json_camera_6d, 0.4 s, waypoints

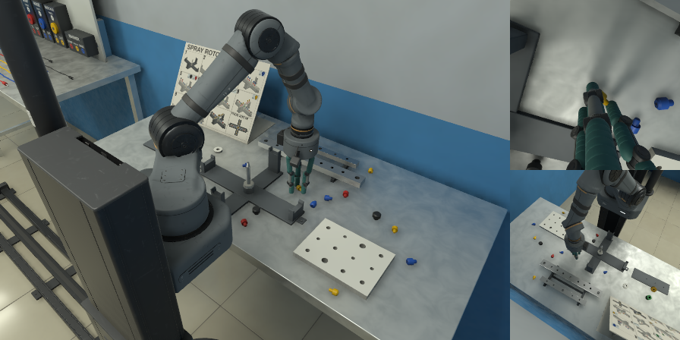R 133 54 1167, 1 80 60, 89 -28 36, 27. Base. Camera 777, -1 -79 -61
{"arm": {"position": [0.133, 0.054, 1.167], "rotation": [-0.456, -0.533, 0.712, 0.890, -0.281, 0.360], "gripper": 0.027}, "base": [0.000, 0.000, 0.000]}

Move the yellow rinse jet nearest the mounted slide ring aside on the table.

{"arm": {"position": [0.133, 0.058, 1.170], "rotation": [-0.456, -0.533, 0.713, 0.890, -0.281, 0.359], "gripper": 0.014}, "base": [0.000, 0.000, 0.000]}
